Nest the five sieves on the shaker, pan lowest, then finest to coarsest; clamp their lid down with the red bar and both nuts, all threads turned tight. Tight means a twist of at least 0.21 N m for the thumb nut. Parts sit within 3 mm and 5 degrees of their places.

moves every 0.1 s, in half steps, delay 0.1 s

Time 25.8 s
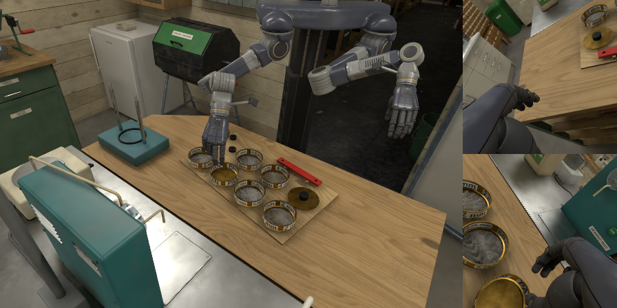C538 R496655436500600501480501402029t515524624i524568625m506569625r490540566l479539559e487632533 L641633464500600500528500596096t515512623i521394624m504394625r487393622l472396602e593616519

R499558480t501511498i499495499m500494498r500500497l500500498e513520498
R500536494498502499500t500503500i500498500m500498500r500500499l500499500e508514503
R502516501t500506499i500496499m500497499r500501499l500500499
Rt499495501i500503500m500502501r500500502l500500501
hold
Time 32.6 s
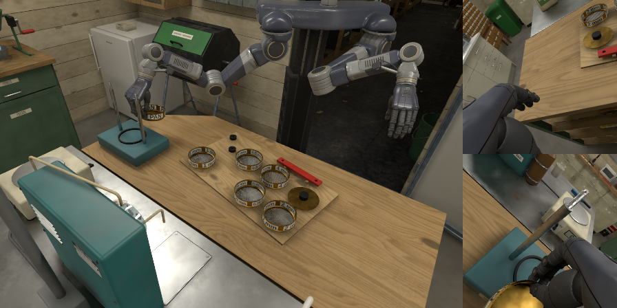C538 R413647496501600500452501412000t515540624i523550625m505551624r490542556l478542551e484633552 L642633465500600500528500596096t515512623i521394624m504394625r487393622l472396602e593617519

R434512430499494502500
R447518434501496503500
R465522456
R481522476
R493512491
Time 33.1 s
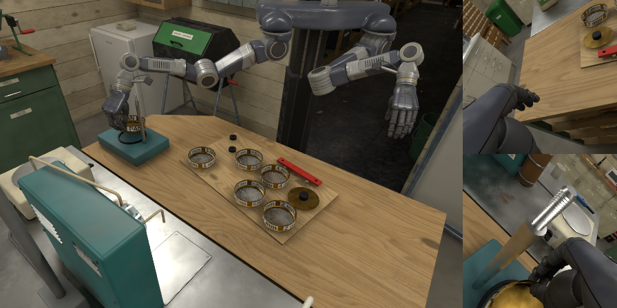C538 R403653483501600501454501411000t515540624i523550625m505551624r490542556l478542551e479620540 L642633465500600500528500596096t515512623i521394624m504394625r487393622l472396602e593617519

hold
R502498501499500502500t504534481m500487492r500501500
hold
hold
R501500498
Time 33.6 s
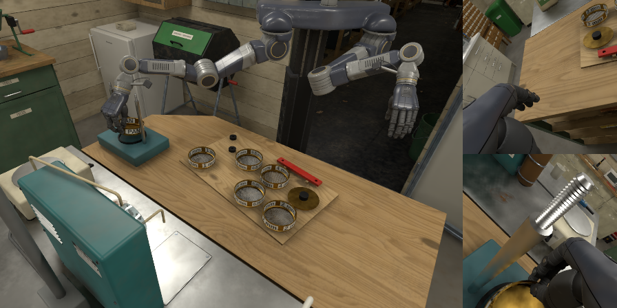C538 R402653483500600500454500411000t514540624i523550625m504551624r490543556l478542551e479620540 L642633465500600500528500596096t515512623i521394624m504394625r487393622l472396602e593617519

R502504494
R504510495
R504516499
R504518501
R501518503
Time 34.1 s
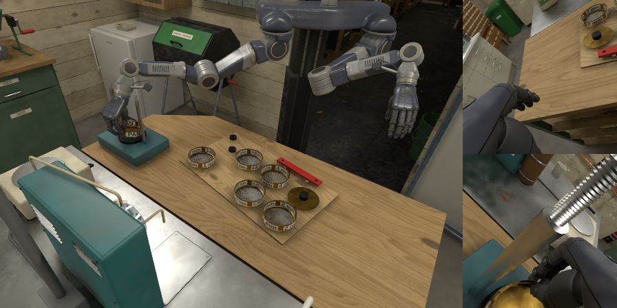C538 R402657482500600500454500411000t514540624i523550625m504551624r490543556l478542551e480621539 L642633465500600500528500596096t515512623i521394624m504394625r487393622l472396602e593617519

R502520505
R504518506
R503512503
R501508503
R500506500
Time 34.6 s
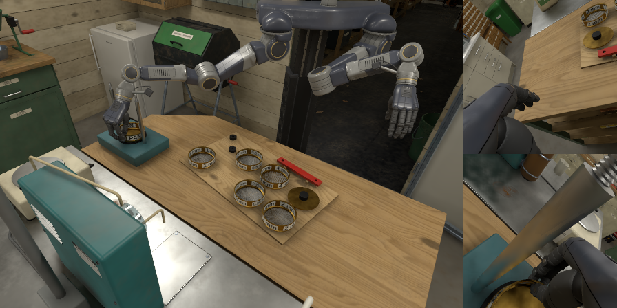C538 R402661482500600500454500411000t514540623i523550625m504551624r490543556l478542551e480623539 L642633465500600500528500596096t515512623i521394624m504394625r487393622l472396602e593617519

R500504500
R500502500
Rt504533481i495481490m501486492
hold
hold
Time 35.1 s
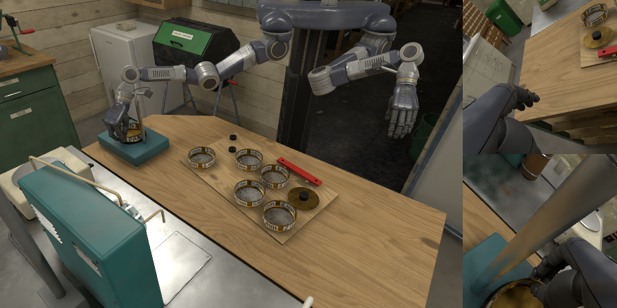C538 R402662482500600500454500411000t514540623i523550625m506551624r490543556l478542551e480622538 L642633465500600500528500596096t515512623i521394624m504394625r487393622l472396602e593617519

R502488501
R502476501m499487493
R501470503
R503470503
R503472503i495482491m501486492
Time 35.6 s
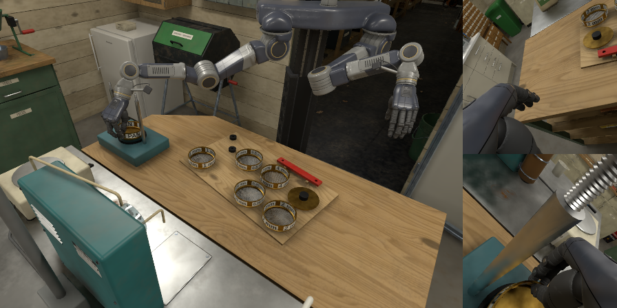C538 R402657482500600500454500411000t513540623i523549625m503551624r490543556l478542551e479621538 L642633465500600500528500596096t515512623i521394624m504394625r487393622l472396602e593617519

R503474503
R504484501
R502494501
hold
hold
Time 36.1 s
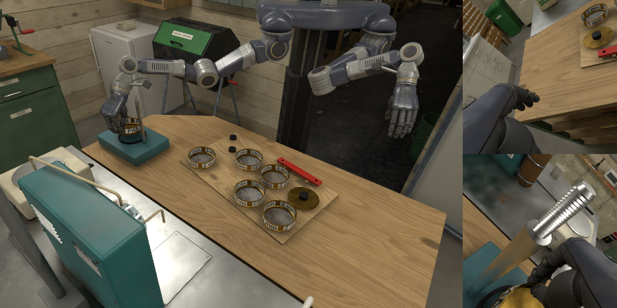C538 R402653482500600500454500411000t513540623i524548625m507552625r490543556l478542551e479619538 L642633465500600500528500596096t515512623i521394624m504394625r487393622l472396602e593617519

hold
hold
R505498504
Rt506535481i495484492
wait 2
R507500498
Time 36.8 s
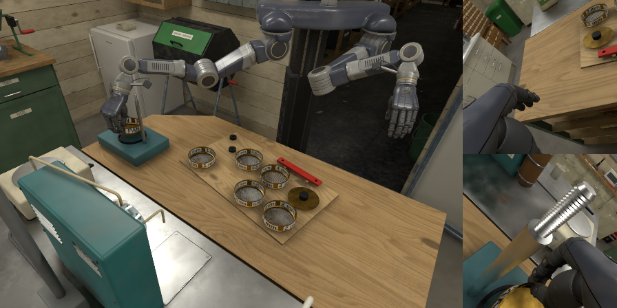C538 R402653482500600500454500411000t514540623i523549625m507552625r490543556l478542551e479620539 L642633465500600500528500596096t515512623i521394624m504394625r487393622l472396602e593617519

R510502497
R510502497
R509502499
R508508501
R504512501
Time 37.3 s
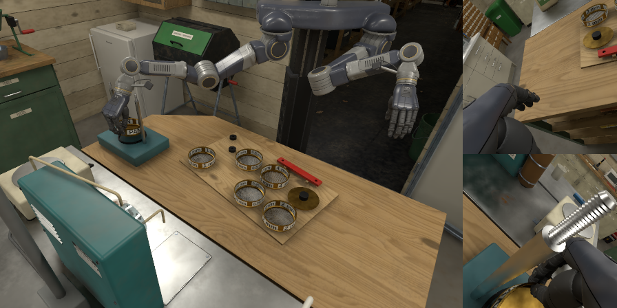C538 R404654481500600500454500411000t514540623i522549625m507552625r490543556l478542551e480622539 L642633465500600500528500596096t515512623i521394624m504394625r487393622l472396602e593617519

R501514503
R504514501
R504514501
R503512503
R504514506
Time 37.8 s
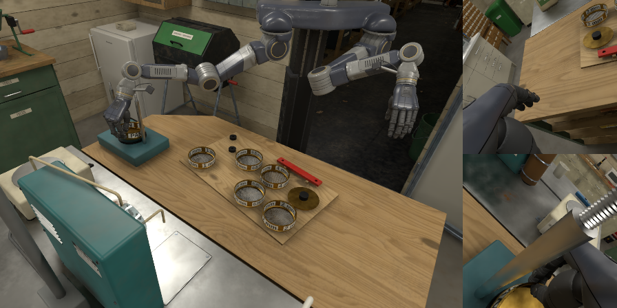C538 R404658481500600500454500411000t513540623i522549625m507552625r490543556l478542551e481624539 L642633465500600500528500596096t515512623i521394624m504394625r487393622l472396602e593617519

R504514506
R502510505
R501508504
R502506501t507534481
R503504497
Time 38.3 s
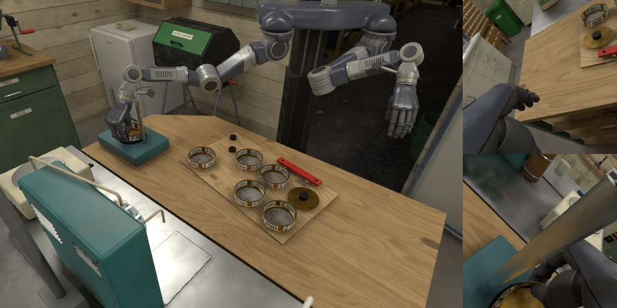C538 R404662481500600500454500411000t513540623i522549625m507552625r490543556l478542551e481625539 L642633465500600500528500596096t515512623i521394624m504394625r487393622l472396602e593617519

R503502499
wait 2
Rt504519493i498492497m498492496
R502500501t499500500i500499500m500499500
Rt500498500i500501500m500501500
Rt500498499i500504500m501503499
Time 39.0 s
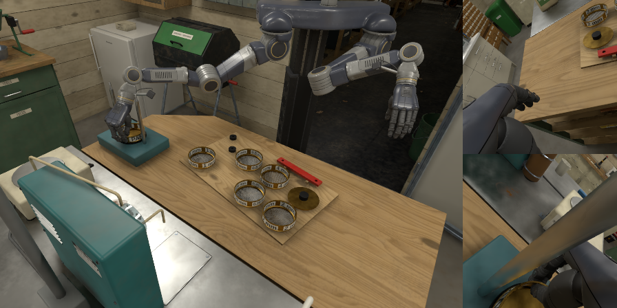C538 R404662481500600500454500411000t513538624i523549625m507552625r490543556l478542551e481625539 L642633465500600500528500596096t515512623i521394624m504394625r487393622l472396602e593617519

Rt501498499i500505500m500504499
Rt501494500i501512501m500509500r500499502l500499501
Rt502487501i502520500m500513501r500499504l501497503
Rt502489501i501517500l500499504
Rt501495500i501510499m499506500r500499506l501498504
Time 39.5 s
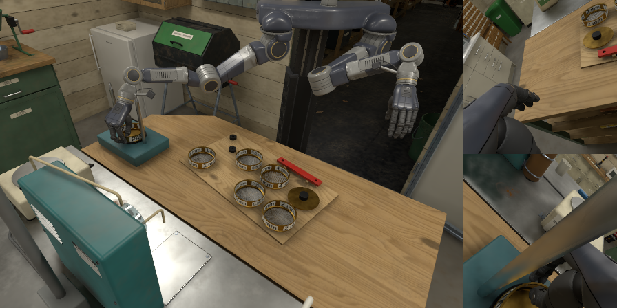C538 R404662481500600500454500411020t514528624i523562626m507564625r490542559l478540553e481625539 L642633465500600500528500596096t515512623i521394624m504394625r487393622l472396602e593617519

Rt501500500m499502500l501499506
Rr500499505
Rr500499503l500500503
R501488503r500500502
R501470503r500500501
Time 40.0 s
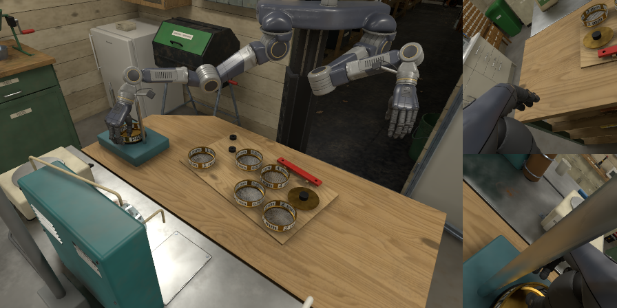C538 R404662481500600500454500411027t515526624i524567625m506567625r490540566l478539559e481625539 L642633465500600500528500596096t515512623i521394624m504394625r487393622l472396602e593617519

R502454501
R505448498500498500500
R507444481500490500500
R505440455498482499500
R515444435500478500500
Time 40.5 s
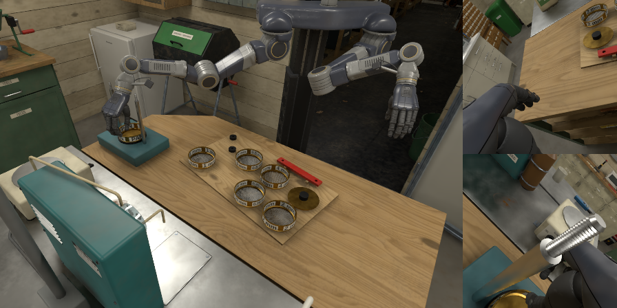C538 R405649478500600500459500409027t515526624i524567625m506567625r490540566l478539559e478615535 L642633465500600500528500596096t515512623i521394624m504394625r487393622l472396602e593617519

R533456420500480500500
R556472422499488502500e506498470
R577490434499494502500
R592506444
R597510450498502499500
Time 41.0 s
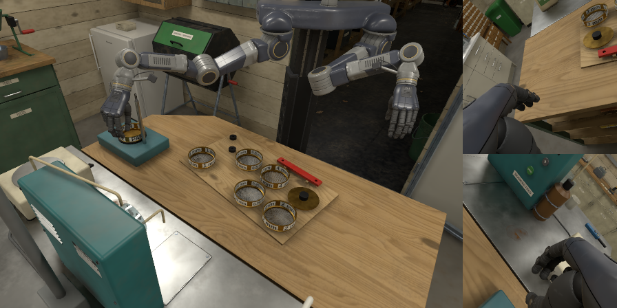C538 R421641456499600500471500404027t515526624i524567625m506567625r490540566l478539559e481618528 L642633465500600500528500596096t515512623i521394624m504394625r487393622l472396602e593617519

R598512452
R599514455501502498500
R600514453501504498500
R597514454e527536489
R597512454498502499500e526530488
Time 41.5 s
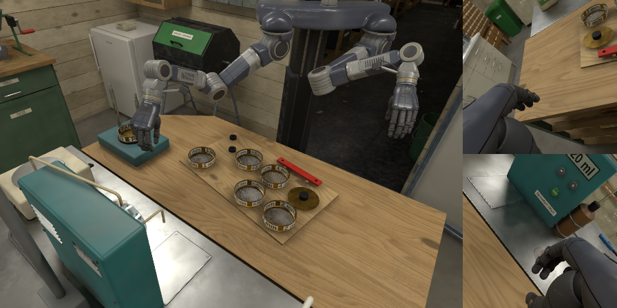C538 R448645442500600500468500405027t515526624i524567625m506567625r490540566l478539559e489632525 L642633465500600500528500596096t515512623i521394624m504394625r487393622l472396602e593617519

R597514454498502499500e528528482
R599514455500504500500e529524479
R599514455
R597514454500502500500
R597514454500502500500
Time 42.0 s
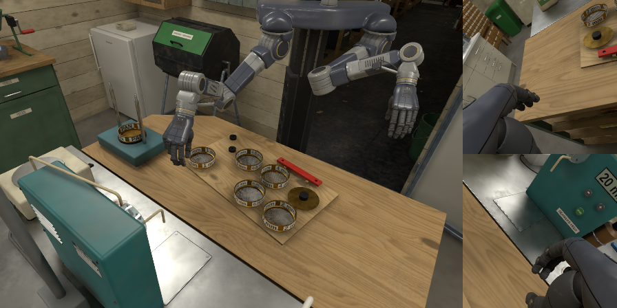C538 R473648430499600500466500406027t515526624i524567625m506567625r490540566l478539559e498638519 L642633465500600500528500596096t515512623i521394624m504394625r487393622l472396602e593617519

R597516454500502500500
R597514454500504500500
R597516454
R597518454498502499500e529498466
R591526458498502499500
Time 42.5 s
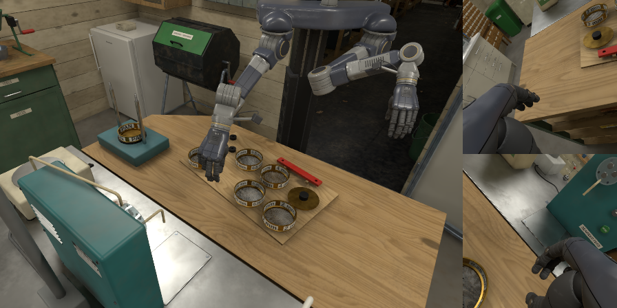C538 R500652417499600500463500407027t515526624i524567625m506567625r490540566l478539559e507639509 L642633465500600500528500596096t515512623i521394624m504394625r487393622l472396602e593617519

R579534464500502500500
R558542474500502500500
R530544487
R511532498
R504514501
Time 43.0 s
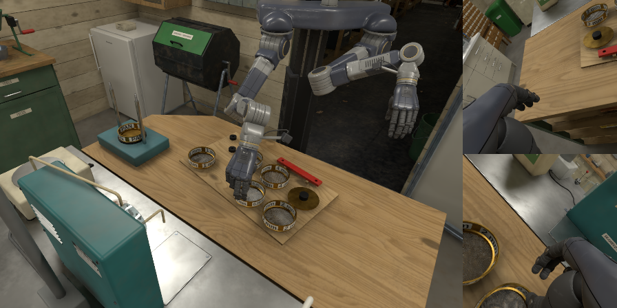C538 R515663410499600500461500408027t515526624i524567625m506567625r490540566l478539559e513642506 L642633465500600500528500596096t515512623i521394624m504394625r487393622l472396602e593617519

hold
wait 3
R499500502
R497500501
hold
hold
